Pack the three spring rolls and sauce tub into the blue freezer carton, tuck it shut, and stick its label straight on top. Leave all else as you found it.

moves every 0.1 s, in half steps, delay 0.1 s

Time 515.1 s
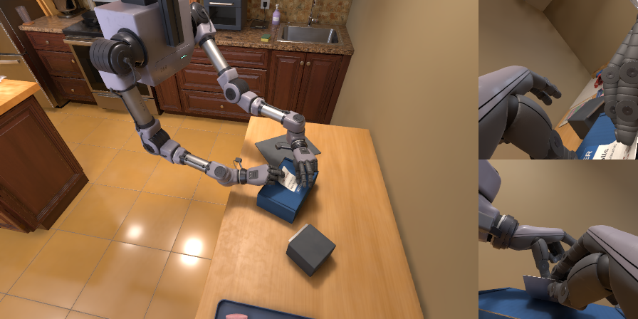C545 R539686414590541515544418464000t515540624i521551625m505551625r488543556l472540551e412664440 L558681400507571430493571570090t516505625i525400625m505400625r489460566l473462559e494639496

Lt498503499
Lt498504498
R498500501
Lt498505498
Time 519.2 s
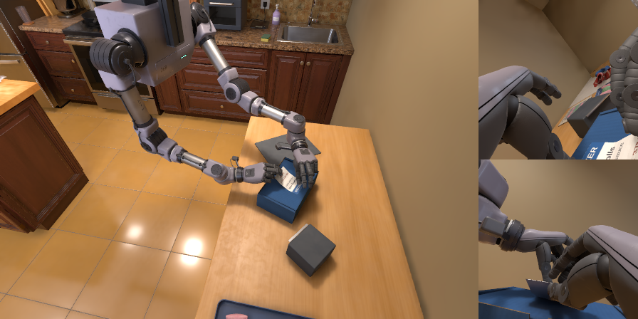C545 R535686417590541515544418463007t515540624i522561626m505562626r488543556l472540551e408665443 L558682400507571430493570571091t514506624i525400625m505400625r489460566l473462559e494639496

R498500501i500503500 Lt499506498
hold
hold
R479494506503500503500t500492501i500496499m500497500r500498508l501498506 L493502504498502499500
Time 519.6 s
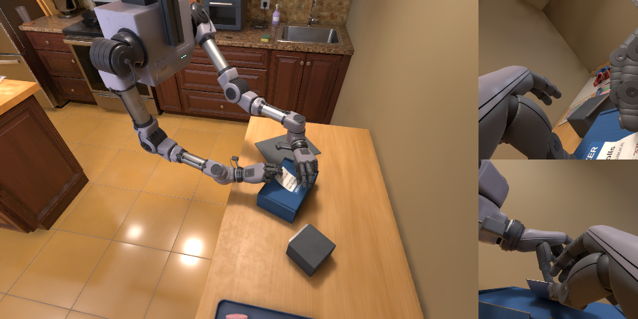C545 R535686417590541515544418464009t515541624i522565626m505564626r488543556l472540551e408665443 L558682400507571430493570571090t515506624i525400625m505400625r489460566l473462559e494639496

R459488508504500507500t500489501i500499499m500500499 L487494506496506499500
R444478501507500509500t500487500i500503499m500504499l500499506 L468492520494518500500t500505499
R447466488507500510500t500488500i501509500m500509500r500499504l500499504 L456496529494526500500
R452458472507500510500t500488500i501511500m500511500 L463506525494522500500t501497501
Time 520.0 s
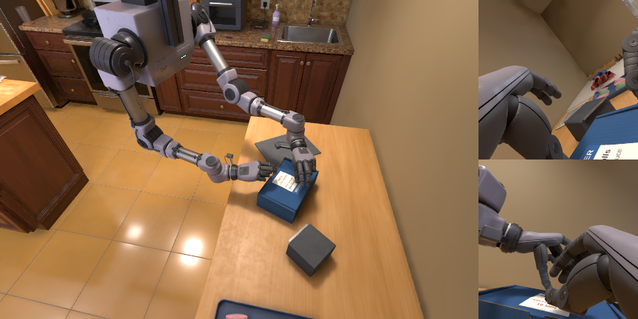C545 R528684418588544517547421461019t515530624i522564625m505564625r489541563l473538557e402665449 L554681401503570429497571570096t514511623i525400625m505400625r489460566l473462559e493640497

R456456463507502510500t500488500i501511500m500511500 L477514515496514501500t501495502
R459454458507502510500t500488500i501511500m500511500 L491514505
R459456460505500511500t500489500i501510500m500511500 L494514500
R463464465505500511500t500489500i501511500m500511500 Lt502500500
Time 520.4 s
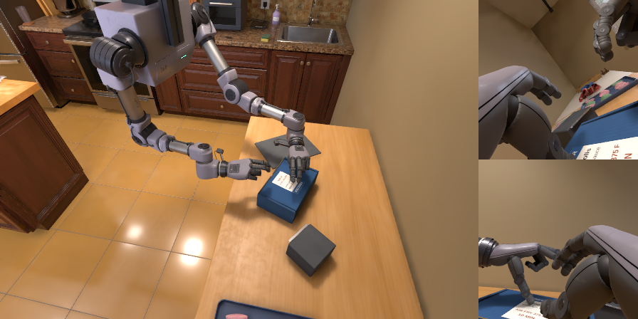C545 R518675411585550519553427457048t515516624i523578625m505578625r489540566l473538559e395664453 L550682405495569427505573568090t514505625i525400625m505400625r489460566l473462559e493642500

R468468470505500509500t500492500 L493512496
R482480482 Lt502502499
L491510496t503503499
L487500499496502501500
